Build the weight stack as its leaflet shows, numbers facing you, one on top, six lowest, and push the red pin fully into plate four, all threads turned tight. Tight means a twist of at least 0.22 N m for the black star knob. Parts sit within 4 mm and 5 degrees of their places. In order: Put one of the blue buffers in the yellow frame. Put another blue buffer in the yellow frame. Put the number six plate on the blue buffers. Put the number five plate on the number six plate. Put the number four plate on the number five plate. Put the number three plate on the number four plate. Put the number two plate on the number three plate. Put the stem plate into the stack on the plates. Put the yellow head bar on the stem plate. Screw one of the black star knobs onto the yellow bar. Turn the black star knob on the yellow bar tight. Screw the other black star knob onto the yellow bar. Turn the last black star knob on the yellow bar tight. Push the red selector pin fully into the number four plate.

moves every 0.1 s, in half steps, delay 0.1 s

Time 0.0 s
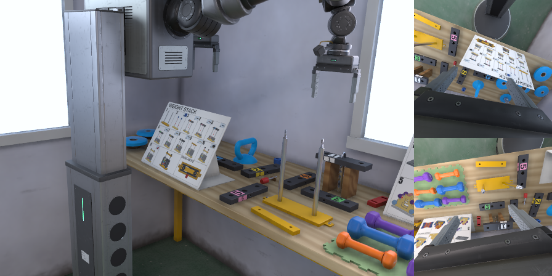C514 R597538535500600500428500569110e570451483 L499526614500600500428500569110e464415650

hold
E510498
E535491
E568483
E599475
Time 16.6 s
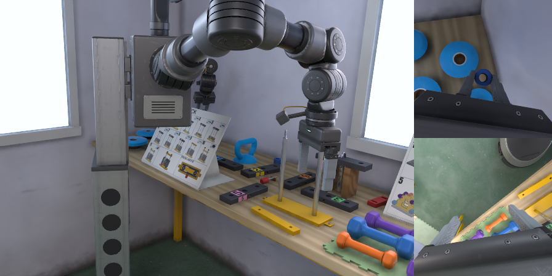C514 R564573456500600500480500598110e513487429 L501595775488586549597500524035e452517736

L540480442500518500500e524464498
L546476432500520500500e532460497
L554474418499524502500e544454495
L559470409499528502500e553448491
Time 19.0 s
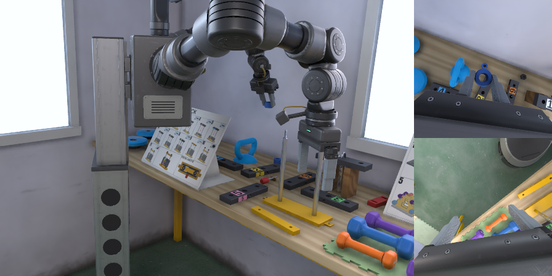C514 R564573456500600500480500598110e513487429 L575564661534587537573501432035e526468679

L565478406498520499500e526494425
L565478406498520499500
L565478406498518499500
L561480408500518500500
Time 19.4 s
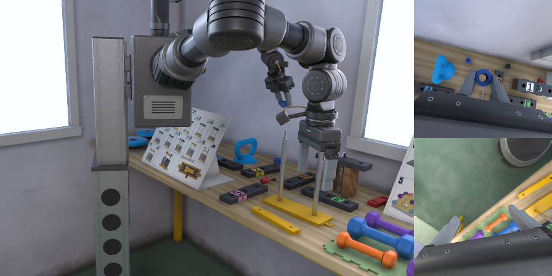C514 R564574456500600500480500598110e513487429 L588559641538587532563500422035e532468664

L559480412501518498500
L551484426501514498500
L540486442498510499500
L523492464498506499500
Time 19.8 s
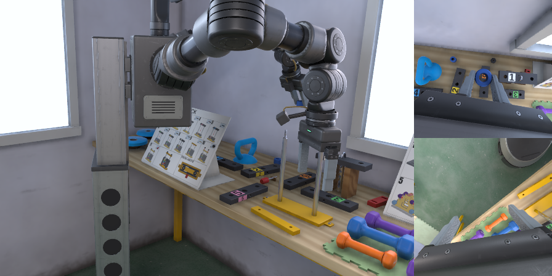C514 R564574456500600500480500598110e513487429 L599556623541587528555501416035e536469649

L511496485498504499500
hold
hold
hold
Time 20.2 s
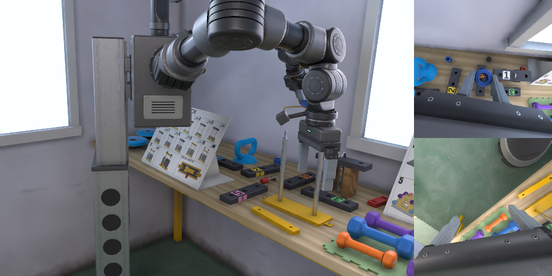C514 R564573456500600500480500598110e513487429 L602555620543587526552500415035e537470645

hold
B499500502
B493500512
B483500528
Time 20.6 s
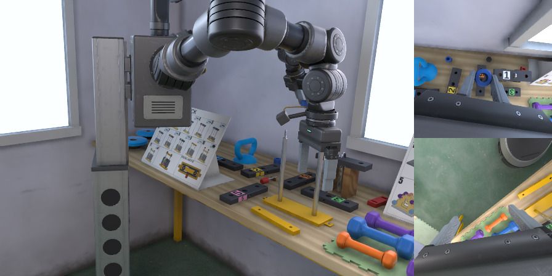C514 R564574457500600500480500598110e513487429 L601555620542587526553500415035e537470645

R496498502 L494496503 B472499546
R495494504 L490494505 B464498560
B460498566
R498496503 B459497567
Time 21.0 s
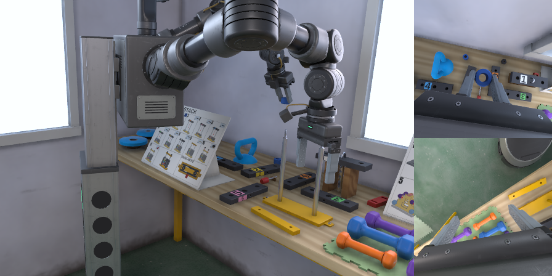C514 R568573471500600500466500594110e519487435 L581555638538587532564500423035e517470653

B461498564
B466498554
B475499539
R500502497 B486499524
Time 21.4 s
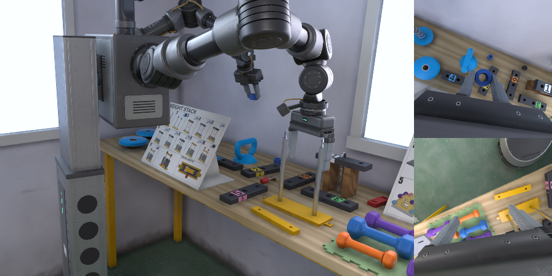C514 R569573489500600500450500587110e528486446 L552555656532587538577500436035e486470659

L506502500501500502500 B496500505
R504504499 L510504499 B500500490
B501500478
L500500494 B500500466
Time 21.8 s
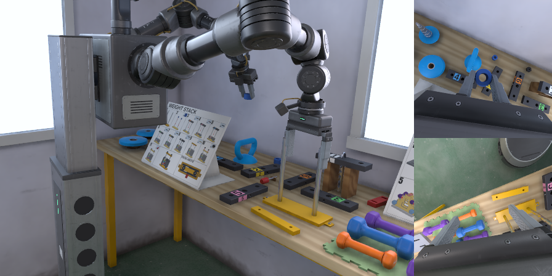C514 R568574489500600499449500586110e529487447 L550555656531587538577500436035e480470659

R495498494 B500500456
L496496496 B500500447
B500500440
B500500433
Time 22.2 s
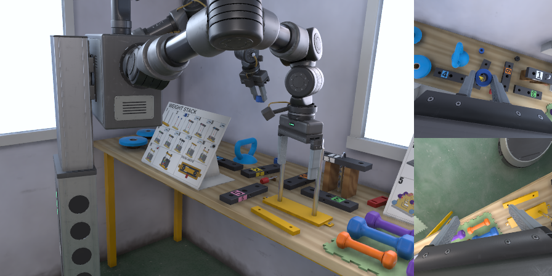C514 R555573469500600500462500592110e513487435 L561555637537587534567500426035e491470650

B500500427
R497500498 L498498499 B500499423
L498498499 B500499420
B500499420
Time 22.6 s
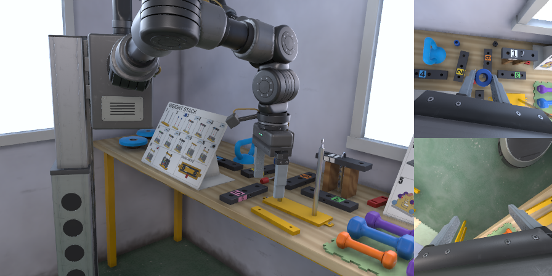C514 R532574442500600500483500599110e484487418 L575555604543587525550501413035e508470633

L500500500 B500499422
B500499425
B500499431
R499498502 B500499438
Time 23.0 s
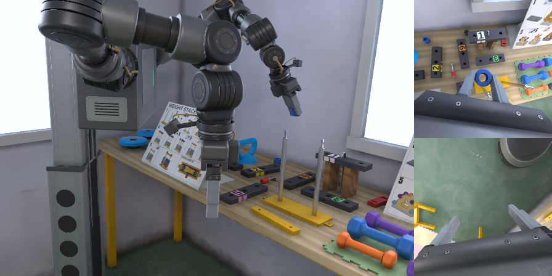C514 R501574419500600500506500600110e448488408 L580555568548587515528501404035e523470611

B500499446
R502498502 L499500504 B500499454
B499499464
R502498502 L502500504 B499499475
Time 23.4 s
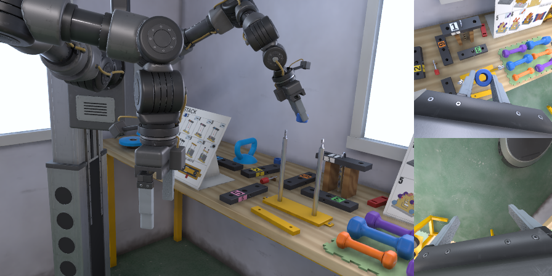C514 R478574409500600500521500598110e422488405 L579555543550587507513501401035e529470593

R502498502 B500499486
R504498504 L502500506
hold
hold
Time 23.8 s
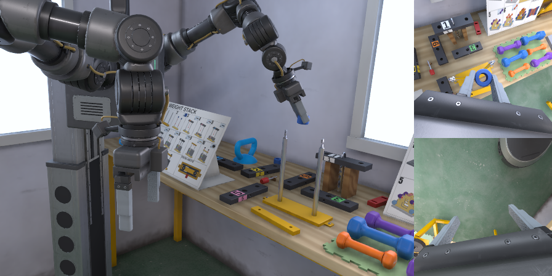C514 R473574407500600500525500597110e415487406 L578555538550587505510501400035e531470588

hold
hold
hold
hold
